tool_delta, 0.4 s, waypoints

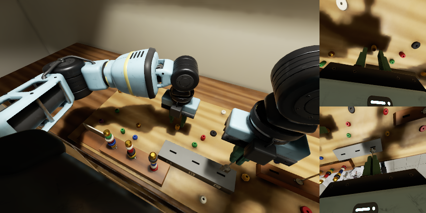R 176 310 126, 0 100 -1, 89 0 -46, 3. L 65 412 304, 0 100 1, 90 0 -45, 32. Base. Camera 1268, 0 74 68, 100 0 0

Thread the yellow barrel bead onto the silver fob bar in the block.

R499502509500500499498 L500502505 B500500500
